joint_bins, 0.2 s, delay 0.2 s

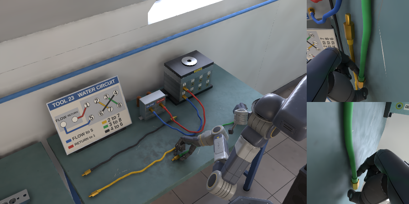R joints -5 13 -51 85 -47 -111 28, 381 -143 13, -17 -80 -58, 99 -13 -11, 18, tips 15 23 124, 14 70 125, 6 43 74, -10 41 66, -22 39 59. L joints 89 38 -130 106 -30 -87 27, 380 357 13, -6 82 -57, -99 0 11, 19, tips 15 -23 124, 15 -70 125, 6 -44 74, -10 -40 66, -22 -39 60. Torso joints 656. Base. Camera -323 1006 1220, 61 -43 -67, -58 -82 0

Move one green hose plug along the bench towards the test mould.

128 128 128 128 128 128 128 19 128 131 128 129 125 128 128 128 128 128 128 128 128 128 128 128 128 128 128 128 128 128 27 128 126 129 129 130 128 128 128 128 128 128 128 128 128 128 128 128 128 128
